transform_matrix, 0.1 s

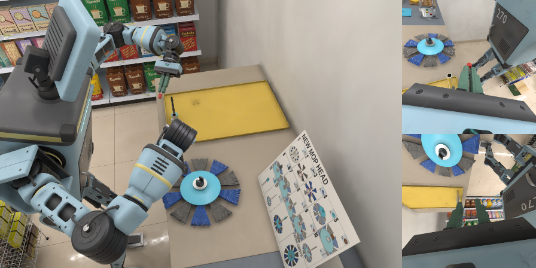R 427 -137 315, -19 53 -83, -92 -40 -4, 28. L 384 248 260, -34 -79 -52, -92 40 0, 5. Base. Camera 507 -802 1073, 2 69 -73, 100 -8 -5
right matrix: 0.349 -0.917 -0.195 0.427 -0.752 -0.398 0.526 -0.137 -0.559 -0.037 -0.828 0.315; gripper: 0.028
left matrix: -0.206 -0.917 -0.343 0.384 -0.473 0.400 -0.786 0.248 0.857 0.000 -0.515 0.260; gripper: 0.005
base: 0.000 0.000 0.000

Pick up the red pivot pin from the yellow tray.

right matrix: 0.225 -0.965 -0.137 0.428 -0.676 -0.256 0.691 -0.083 -0.702 -0.063 -0.710 0.310
left matrix: -0.116 -0.954 -0.276 0.400 -0.320 0.299 -0.899 0.207 0.940 -0.016 -0.340 0.273; gripper: 0.000
